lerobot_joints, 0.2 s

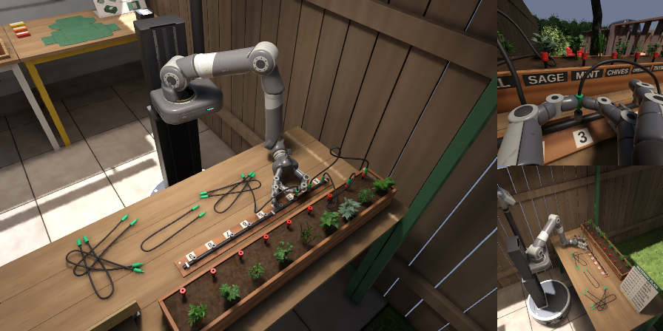R joints -44 65 -2 109 86 -93 114, 657 233 892, 96 -25 -13, -25 -97 0, 4, tips 0 -16 159, 30 94 176, 0 12 162, -30 95 176. Torso joints 800. Base. Camera 1258 -405 1873, -59 39 -70, 52 85 4
{"j1.pos": -44.0, "j2.pos": 64.8, "j3.pos": -1.7, "j4.pos": 109.3, "j5.pos": 86.4, "j6.pos": -93.3, "j7.pos": 113.6, "grip.pos": 3, "thumb_x.pos": 0.0, "thumb_y.pos": -15.9, "thumb_z.pos": 159.1, "index_x.pos": 30.3, "index_y.pos": 94.0, "index_z.pos": 176.0, "middle_x.pos": 0.0, "middle_y.pos": 11.7, "middle_z.pos": 161.5, "ring_x.pos": -30.3, "ring_y.pos": 95.0, "ring_z.pos": 175.8, "t1.pos": 799.7, "forward.pos": 0.0, "left.pos": 0.0, "turn_left.pos": 0.0}

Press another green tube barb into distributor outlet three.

{"j1.pos": -44.3, "j2.pos": 65.9, "j3.pos": -2.0, "j4.pos": 108.4, "j5.pos": 86.8, "j6.pos": -93.8, "j7.pos": 114.1, "grip.pos": 0, "thumb_x.pos": 0.0, "thumb_y.pos": 2.4, "thumb_z.pos": 145.3, "index_x.pos": 30.3, "index_y.pos": 94.0, "index_z.pos": 176.0, "middle_x.pos": 0.0, "middle_y.pos": -13.8, "middle_z.pos": 144.7, "ring_x.pos": -30.3, "ring_y.pos": 95.0, "ring_z.pos": 175.8, "t1.pos": 799.7, "forward.pos": 0.1, "left.pos": 0.0, "turn_left.pos": 0.0}
